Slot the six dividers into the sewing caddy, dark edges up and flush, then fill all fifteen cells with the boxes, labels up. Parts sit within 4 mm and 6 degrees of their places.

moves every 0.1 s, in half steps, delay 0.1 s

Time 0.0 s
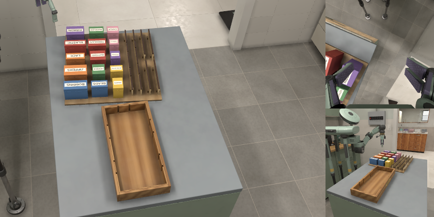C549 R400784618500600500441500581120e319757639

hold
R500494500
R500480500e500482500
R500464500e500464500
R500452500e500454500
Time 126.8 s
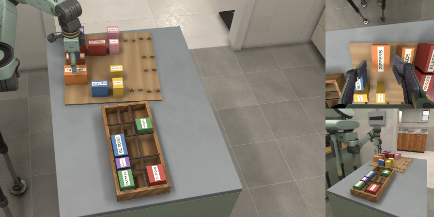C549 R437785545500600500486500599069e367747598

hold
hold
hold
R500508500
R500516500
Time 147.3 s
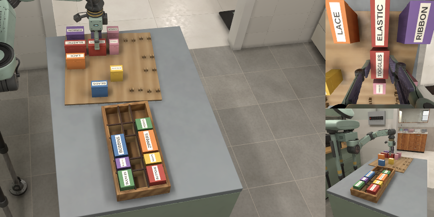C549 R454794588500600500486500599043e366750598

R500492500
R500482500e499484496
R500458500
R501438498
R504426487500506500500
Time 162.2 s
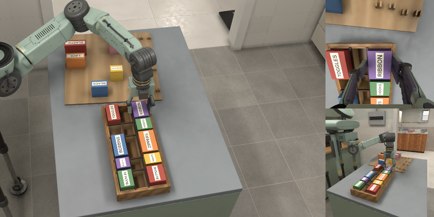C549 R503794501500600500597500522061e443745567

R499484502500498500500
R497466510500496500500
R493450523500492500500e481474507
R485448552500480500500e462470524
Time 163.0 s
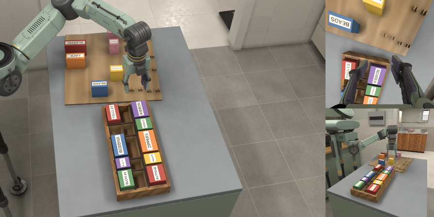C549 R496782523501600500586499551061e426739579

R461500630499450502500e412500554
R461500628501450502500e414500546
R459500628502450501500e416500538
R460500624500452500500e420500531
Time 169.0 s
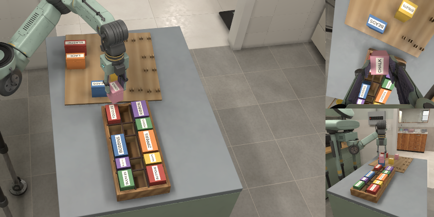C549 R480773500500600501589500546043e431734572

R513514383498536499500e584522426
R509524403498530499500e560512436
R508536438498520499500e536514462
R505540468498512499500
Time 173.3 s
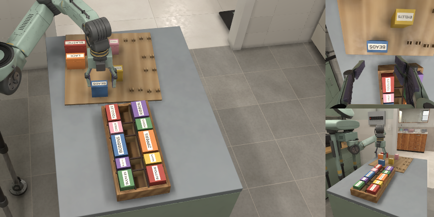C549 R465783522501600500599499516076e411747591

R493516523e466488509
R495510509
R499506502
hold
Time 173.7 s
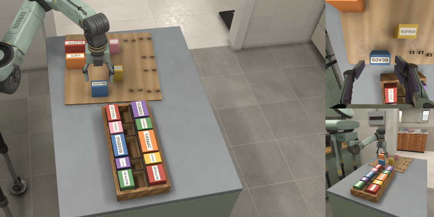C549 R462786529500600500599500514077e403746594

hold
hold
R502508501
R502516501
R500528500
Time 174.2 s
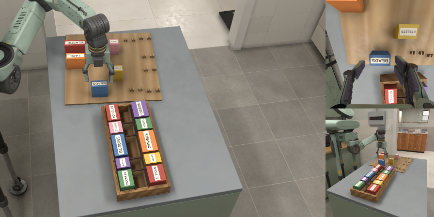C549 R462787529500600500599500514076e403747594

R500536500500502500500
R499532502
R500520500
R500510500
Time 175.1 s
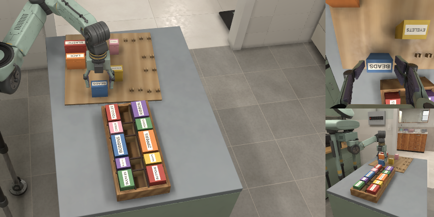C549 R462794529500600500599500514076e404751595

hold
hold
hold
hold
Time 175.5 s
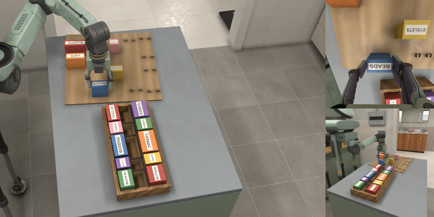C549 R462794529500600500599500514062e404751595

hold
hold
R500500500500500500490
hold
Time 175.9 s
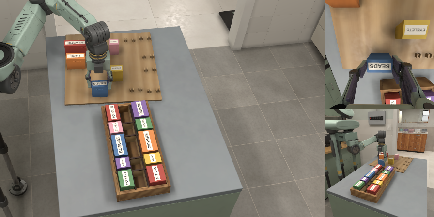C549 R462794529500600500599500514061e404751595

hold
hold
hold
R500494500e494488498
R501482498e499486496
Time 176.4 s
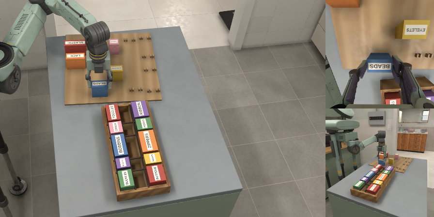C549 R463794529500600500599500513061e403750595

R506458487500504500500e513480489
R513440470500512500500e531470480
R525428441500526500500e561460461
R538428411500538500500e587456442
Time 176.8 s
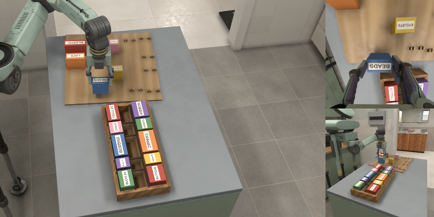C549 R465782523500600500600500504061e410744590

R550442385500548500500e609462423
R555464374501554498500e613474412
R557484367499556498500e611488403
R557496367498556499500e605498397
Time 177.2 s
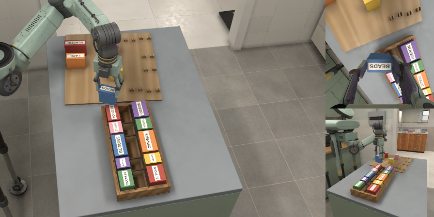C549 R476773497500600500594501467061e434737572

R559500367498556499500e596504390
R558502369499556498500e585508385
R557504367499558498500e575510376
R556504368499556498500e562510372
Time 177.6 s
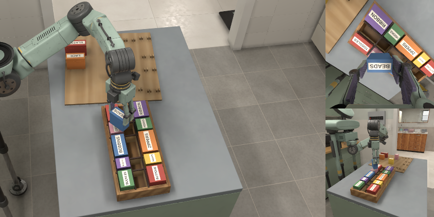C549 R489773469499600500573501431061e452738547

R558502369499556498500e549512366
R558504371499554496500e537514363
R555514374499552498500e527520364
R548528389499548498500e513520383
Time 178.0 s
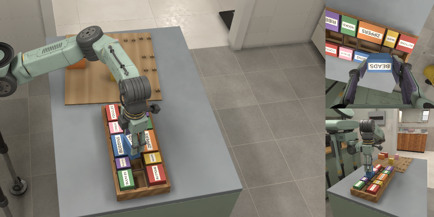C549 R500774442499600501541501409061e461741517

R538540419499536498500
R524542453499520496500
R512534479499510498500
R506524493
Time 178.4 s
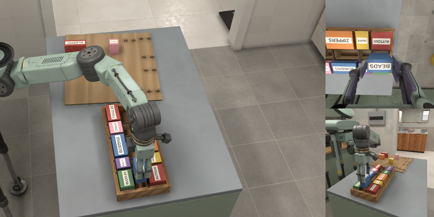C549 R506781429500600500523500403061e462746504

hold
R501504502
R499502502
hold
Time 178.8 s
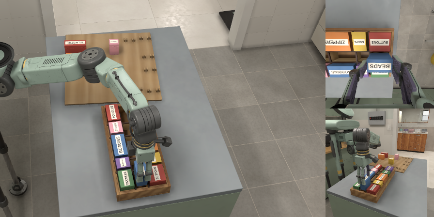C549 R506783429500600500523500403061e463747504

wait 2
R500502500
R502506501
R502512501
R500516500
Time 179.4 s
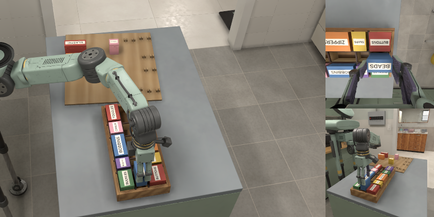C549 R506784429500600500523500403061e463747505

R500524500
R500530500
R500534500
R500532500
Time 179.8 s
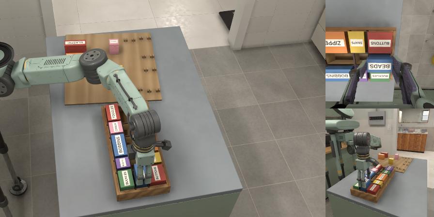C549 R506789429500600500523500403061e464751506

R500524500e502506509
R500518500
hold
hold
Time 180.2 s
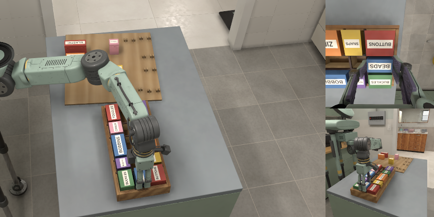C549 R506794429500600500523500403061e465752507

hold
R500500500500500500510
R500500500500500500508
hold
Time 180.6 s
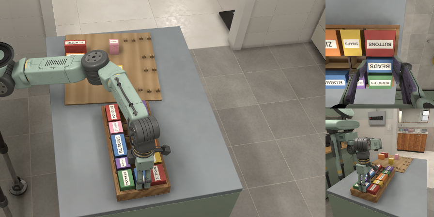C549 R506794429500600500523500403065e465752507

hold
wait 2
R500494500500500500519
R499482502
R495462509500496500500
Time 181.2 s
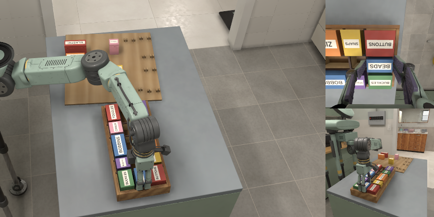C549 R506793429500600500523500403071e464751507

R488450521500492500500
R473454551500484500500e490468555
R458468580500476500500
R447482604500468500500
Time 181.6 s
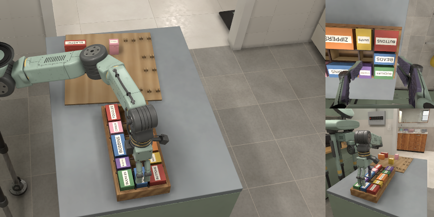C549 R502784437500600500531500405088e463746518

R439494620500462500500e473490636
R434500627499460502500e460490638
R432500628501460502500e449492633
R431500630501460502500e440498628
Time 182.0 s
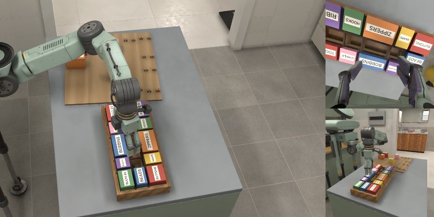C549 R489783462501600499555499417088e455744547

R433500626501462502500e430498621
R434500627501460504500e419500616
R435500625501460504500e409502607
R434502629501460502500e397510606
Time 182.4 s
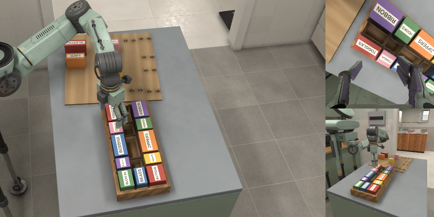C549 R475783488501600500577499436088e437744572

R432502628501460502500e389516597
R432500628501460502500e377516589
R431500630501460502500e349494575
R433500631501460502500e339494562
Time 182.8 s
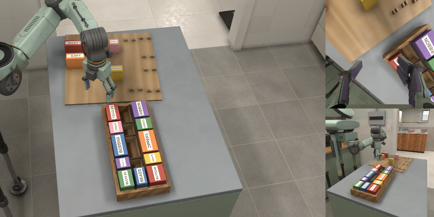C549 R463783512501600500590499457088e419746587

R434500627499460502500e343508546
R432500628499460502500e332502529
R435500625501462502500e339496510
R436500623501462502500e341488490
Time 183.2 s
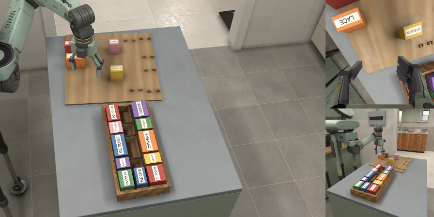C549 R447783542501600499599499489088e375747598

R441504610501466502500e370498483
R455512585501474502500e410510487
R468518560502482501500e440504485
R484516533502490501500e461488485
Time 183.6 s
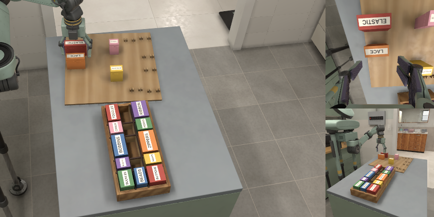C549 R436785563500600499599500511088e353748595

R495510511e483482487
Re493488494
R500504500500500500500
hold
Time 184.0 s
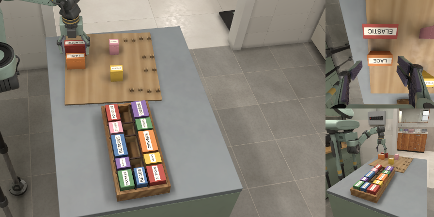C549 R434787565500600500599500514088e351745593

hold
hold
R502506501
R502516501
R502528501
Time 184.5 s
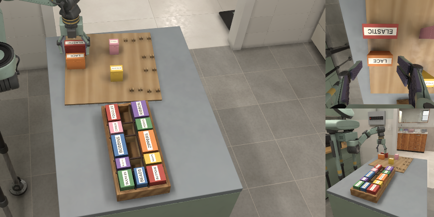C549 R434788566500600500599500514088e351746594

R500534500
R500532500e498510501
R500522500
hold
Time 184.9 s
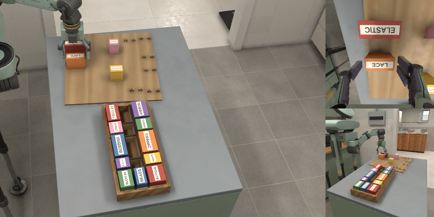C549 R435794566500600500599500514088e350749594

hold
hold
R500500500500500500477
hold
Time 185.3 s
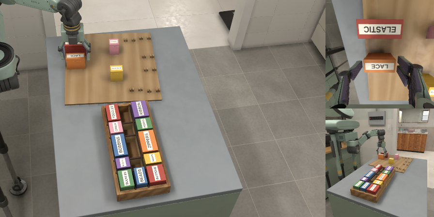C549 R435795566500600500599500514087e350749594

hold
hold
hold
hold
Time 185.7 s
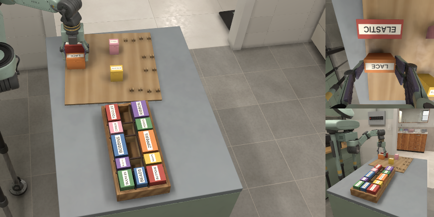C549 R435795566500600500599500514074e350749594

hold
hold
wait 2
R500494500
R501484498
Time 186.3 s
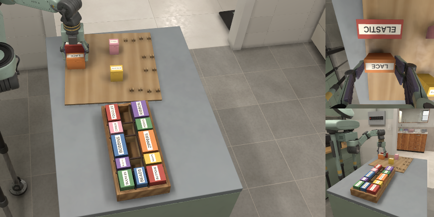C549 R435794566500600500599500514073e350749594

R506462493500504500500
R516440482500512500500e528468498
R535428456500526500500e560458501
R555426431500542500500e593452502
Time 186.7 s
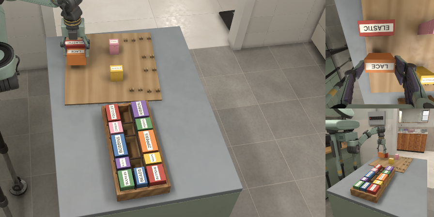C549 R438783561501600500600499505073e357743594

R572442410499556502500e625458500
R582462397500564500500e641466495
R588482390500568500500e651478487
R588494390500568500500e648486476
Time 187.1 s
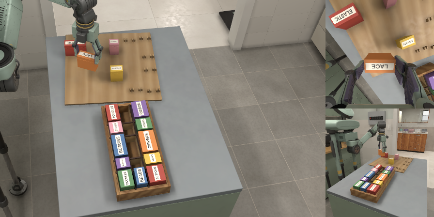C549 R455774540499600501592501461073e386735593

R588500390499568498500e645494465
R590502389499570498500e645500452
R590502389499568498500e637504442
R590504391499568498500e630510431
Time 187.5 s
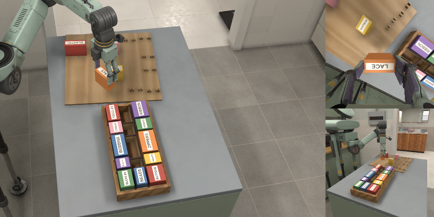C549 R473774517499600501562501421073e416734583

R581514398499562498500e614516431
R570526414499554498500e592524439
R548538443499538498500e559524461
R530544467499522498500
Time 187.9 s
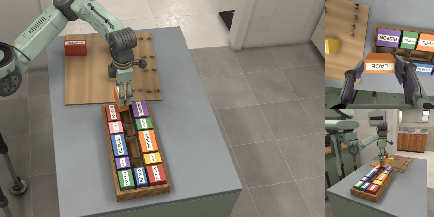C549 R488778499499600501527501404073e436738570

R514534487499508498500
R503518497
R500508500
R499504502500500500500
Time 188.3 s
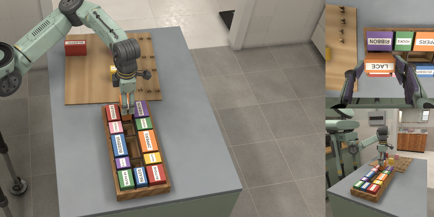C549 R489783497500600500523500403073e438741569

hold
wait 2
R502502501
R503506503
R503512503
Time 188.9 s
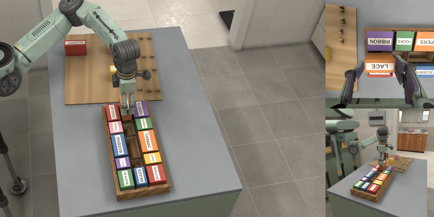C549 R490784497500600500523500403073e439741569

R501516502
R500524500
R500532500e501510504
R500534500e501510504
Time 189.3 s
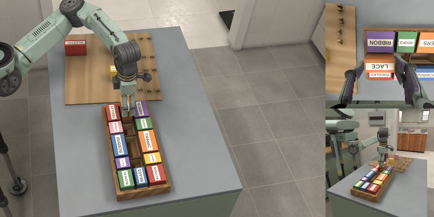C549 R490788497500600500523500403073e439743570

R500530500e500512506
R500524500e503514505
R500518500500502500500e501508502
R500508500
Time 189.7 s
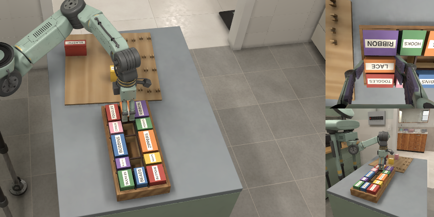C549 R490794498500600500523500403073e439746571

hold
hold
R500500500500500500510
R500500500500500500508
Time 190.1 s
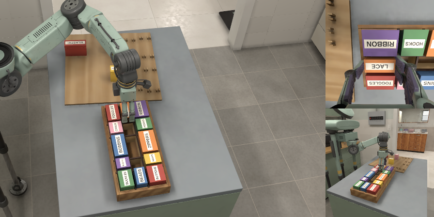C549 R490795498500600500523500403074e439746571

hold
hold
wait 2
R500494500500500500521
R499484502500498500500
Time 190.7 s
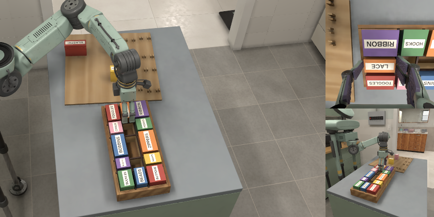C549 R490795498500600500523500403081e439746571

R494464507500496500500
R486450519500490500500
R471454544500478500500e454472529
R454468572500466500500e429476550
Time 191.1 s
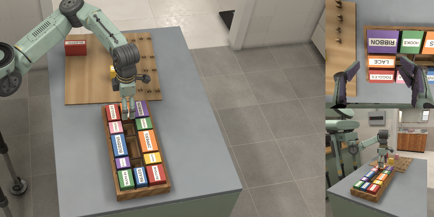C549 R488787500500600500528500404102e434741574

R438484594500456500500e407486565
R427494610499448502500e386494571
R423500617499444502500e375500566
R423500615499444502500e371506557
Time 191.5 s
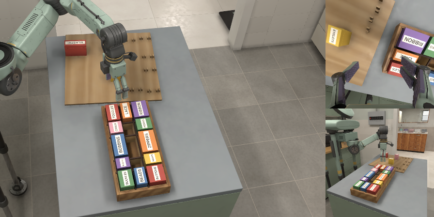C549 R475783521501600500558499419102e411740588

R423500617501442502500e366508547
R423500615501444502500e368510533
R420502619501442502500e360512522
R421502617499444502500e364514511
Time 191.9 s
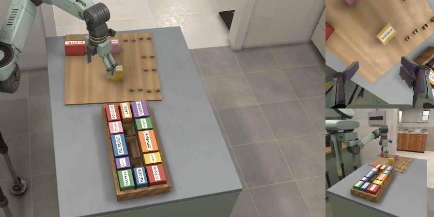C549 R458783545501600500586499449102e382742596

R422500619499444502500e369516500
R425500616501444502500e380516491
R427502610501446502500e392516484
R433504603501450502500e404514481
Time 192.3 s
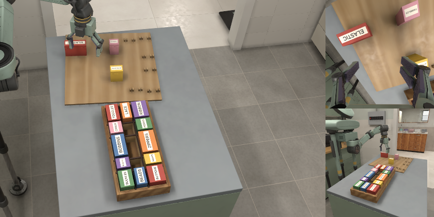C549 R442784570501600500599499488102e355746595

R448512581502462501500e432514483
R466518555502474501500e453514489
R484516527
R495510511501496502500
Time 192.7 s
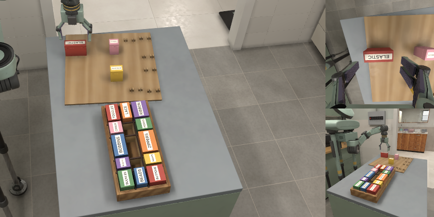C549 R432786585501600500599499513102e345749593

R499506502
R500504500500500500500
hold
hold
